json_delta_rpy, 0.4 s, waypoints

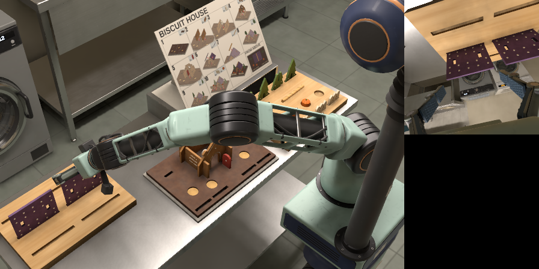R 627 397 146, 71 0 -70, 0 100 0, 138. Base. Camera -288 825 1196, 50 -51 -70, -71 -71 0

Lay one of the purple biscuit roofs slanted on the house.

{"arm": {"position": {"x": 1.0, "y": -0.2, "z": -72.8}, "rotation": {"roll": 0.3, "pitch": -0.3, "yaw": 0.0}}, "base": {"forward": 0.0, "left": 0.1, "turn_left": 0.0}}
